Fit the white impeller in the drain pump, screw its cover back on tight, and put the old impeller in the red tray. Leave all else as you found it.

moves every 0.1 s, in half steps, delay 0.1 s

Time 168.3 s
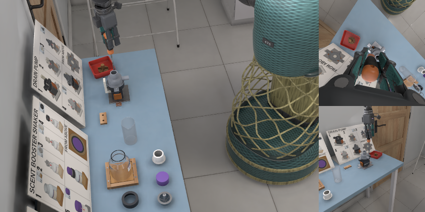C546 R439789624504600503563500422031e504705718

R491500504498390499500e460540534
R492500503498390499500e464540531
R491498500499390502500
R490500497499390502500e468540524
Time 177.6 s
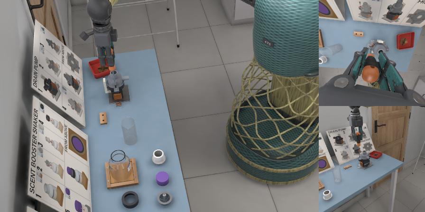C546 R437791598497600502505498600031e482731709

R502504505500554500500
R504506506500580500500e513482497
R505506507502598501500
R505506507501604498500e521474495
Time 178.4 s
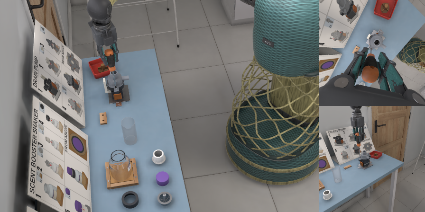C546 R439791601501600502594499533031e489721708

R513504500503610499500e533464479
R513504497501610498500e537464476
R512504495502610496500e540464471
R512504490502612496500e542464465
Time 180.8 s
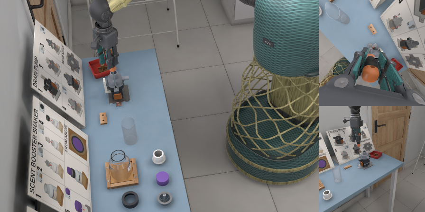C546 R439792595497600499427498568031e539701655

R503494504497500501500e499492515
R504486504495496502500
R505482503495476502500
R507486499499450502500
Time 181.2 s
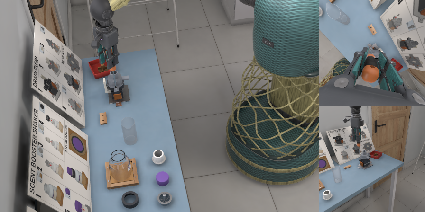C546 R439791596496600497426499567031e539699658

R508494497500422500500
R510498498500402500500
R511498501498394499500e445494573
R513498502499390497500e440500575
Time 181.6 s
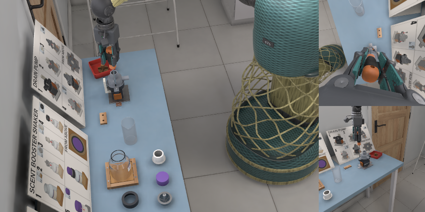C546 R441789596497600495402498518031e534697668

R512498504499390497500e440508570
R511500505498390499500e442514565
R510500507500390500500e442518560
R506498510500390500500
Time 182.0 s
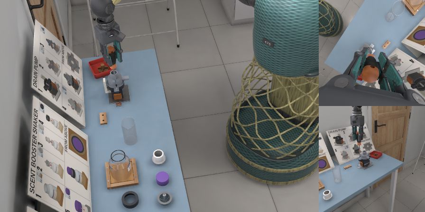C546 R443789597503600494421499439031e521698683

R504500511498392499500
R504500511498392499500
R501498512500390500500e450532542
R499498511500390500500e450534537
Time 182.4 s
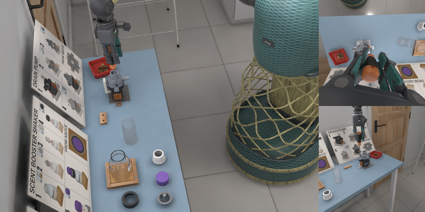C546 R444789599506600498492498400031e510703694

R495502509500390500500e452534532
R494500508500390500500e457534527
R492500507500390500500e461536525
R491500504498390499500e464534522
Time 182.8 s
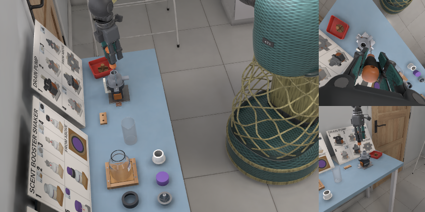C546 R443789601505600503569499428031e500710702

R490500502498390499500e466534519
R489498499500390500500e469532518
R490498497500390500500e469532516
R491500495500392500500e472532515
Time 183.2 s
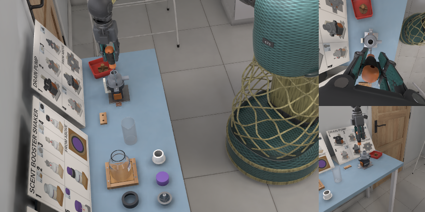C546 R441789602501600506600498504031e492718706

R492500494498390499500e475532514
R493500492497390501500e477530515
R496500491497392501500e475530514
R496498489500396500500e478530513
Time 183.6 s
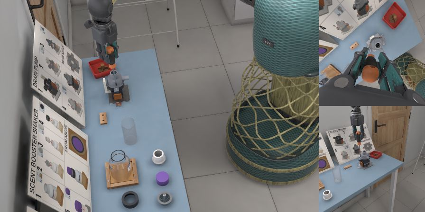C546 R438789600496600504556499583031e485726710

R499498488500396500500e478530509
R501500489498396499500e480530512
R504500488498396499500e480530512
R505498489497396501500e479530510
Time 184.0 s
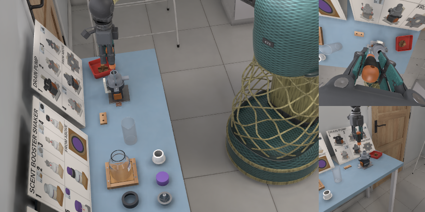C546 R438789598495600501490499599031e481731711

R506500492499406502500e484526510
R507500495500420500500e487522507
R506500496500442500500e489516504
R506502496500464500500
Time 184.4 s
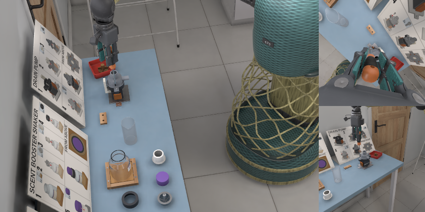C546 R439789597495600497427498568031e478737713

R505504498500480500500
R503502499
hold
hold
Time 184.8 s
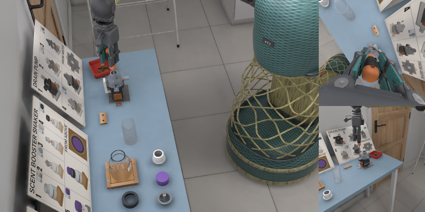C546 R440790596496600496416498554031e477738714

hold
R501504498
R501508498
R501510498
R500508500501504498500
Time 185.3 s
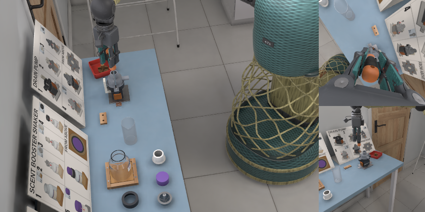C546 R440791596496600496416498554031e477739714

R499504502501528498500
R496504503500556500500
R496504504500580500500e510484494
R496504507501596498500
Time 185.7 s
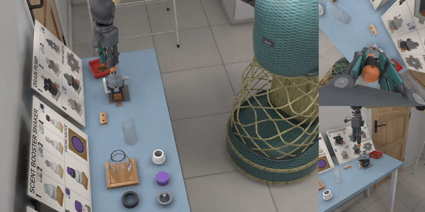C546 R439792597495600497429499571031e478737713

R495504509501602498500
R499504511503604499500e517474488
R501504512503606499500e517476488
R501504512503608499500e520470488
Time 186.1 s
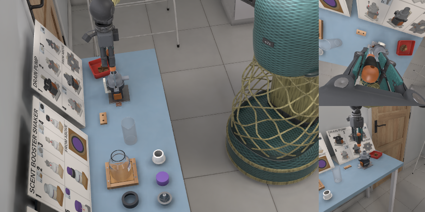C546 R438792598495600500497500600031e481732712

R503504513504608500500e522470484
R508504511504608500500
R511504510505608498500
R512504508504610497500e526468480
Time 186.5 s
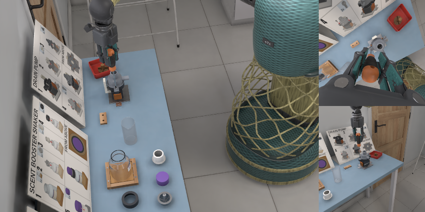C546 R439792601496600503571500570031e486725710

R512504506504610497500e525472481
R513504505504608497500e526470480
R513504502504608497500e530470477
R514504498504610497500e533468474
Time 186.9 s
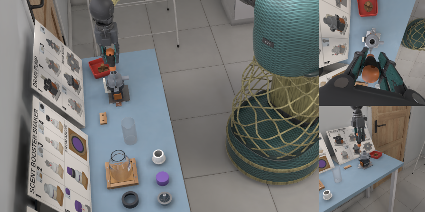C546 R441792602501600504599500484031e493716706

R513504496502614496500e537466472
R513504493502614496500e539466468
R509504491504614497500e540468464
R508504488504614497500e544466462
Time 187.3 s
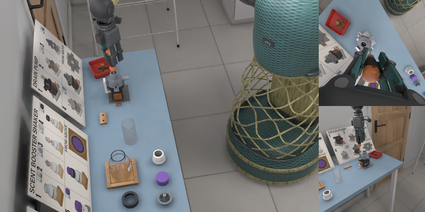C546 R444792601505600501561498421031e500710702

R505504489503614499500e549466457
R503504490503614499500e551468452
R499504488503614499500e554472447
R496504489504614500500e555474440
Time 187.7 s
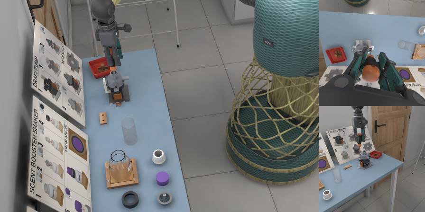C546 R445792598505600496479497402031e510703694

R496504491504614500500
R492504494503616499500
R491504495504614497500
R490504497504614497500e557496428
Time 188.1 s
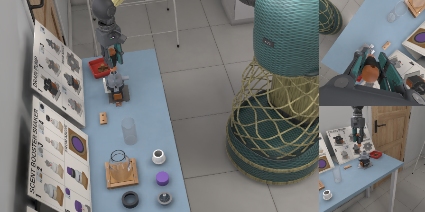C546 R443792596501600493412498453031e522697681

R492504498503612499500e554502429
R493504501503600499500e550506431
R495504502503586499500
R496504503503566499500
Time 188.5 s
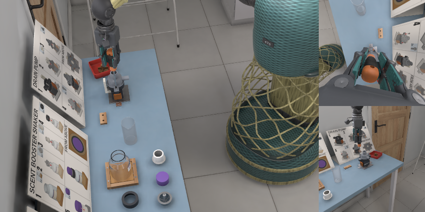C546 R441792596497600494406499534031e534697667

R498502504503548499500
R499502502503528499500
R500502500502512501500e514508478
R502502501502504501500
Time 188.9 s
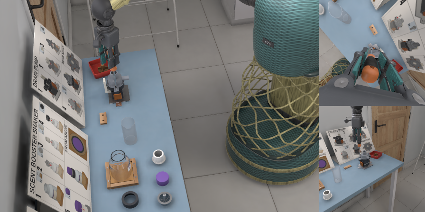C546 R440792596496600496426500567031e540699658

hold
R500502500
hold
R500500500
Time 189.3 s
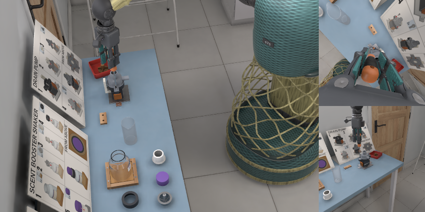C546 R440792596495600496427499568031e541699657

R498494499501498498500
R496488498502492496500
R500484496501472498500
R506488496500446500500
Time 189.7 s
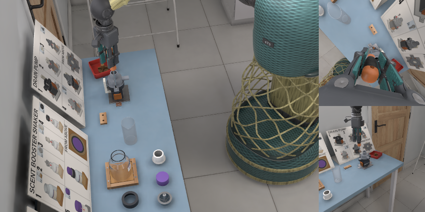C546 R439791596497600497425500566031e539700657

R510492498500418500500
R510498498498398499500e451490565
R512500499498392499500e444494570
R513498502498392499500e446500567
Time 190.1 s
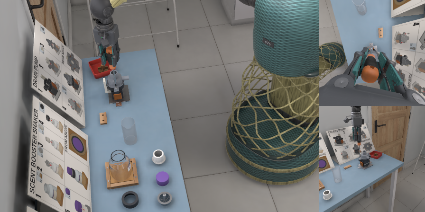C546 R441790596500600496400500504031e530697671

R512498504498392499500e448506563
R511498505500390500500e447510561
R508500511501390498500e446514558
R508500511499390497500e446518553
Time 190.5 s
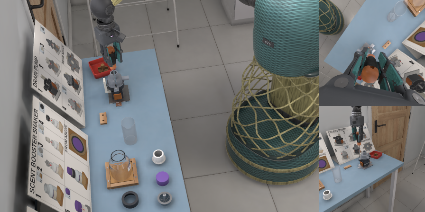C546 R443790596502600496423500436031e522698681

R504500511498390499500e449522552
R502500510500390500500e451524547
R501498512500390500500e451526544
R497500510498390499500e454528542
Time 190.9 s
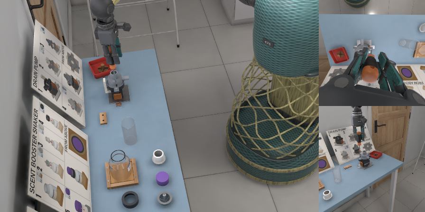C546 R444790599505600500497500400031e510703693

R495500511498390499500e456532538
R493500510500390500500e458534535
R490500506500392500500e460534529
R489500504500390500500e461534528
